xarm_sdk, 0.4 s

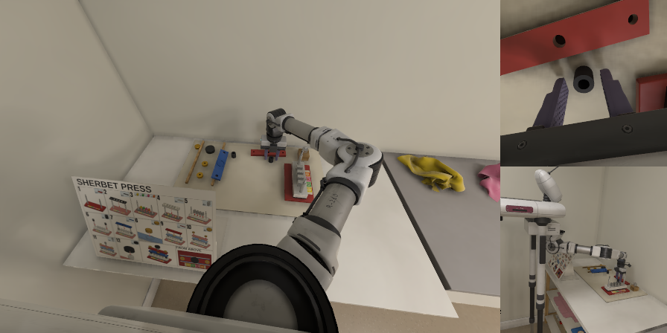R 839 -23 838, 0 0 -100, 3 -100 0, 40. Base. Head 7 50. Camera 247 9 1462, 64 8 -77, 12 -99 0
arm.set_servo_cartesian([838.5, -22.7, 838.1, -179.9, 0.2, 1.7])
arm.set_gripper_position(312)
base.move(0.0, 0.0, 0.0)
head.move(7.0, 49.9)

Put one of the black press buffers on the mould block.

arm.set_servo_cartesian([838.6, -22.6, 832.1, -179.9, 0.1, 1.7])
base.move(-0.2, 0.1, 0.0)
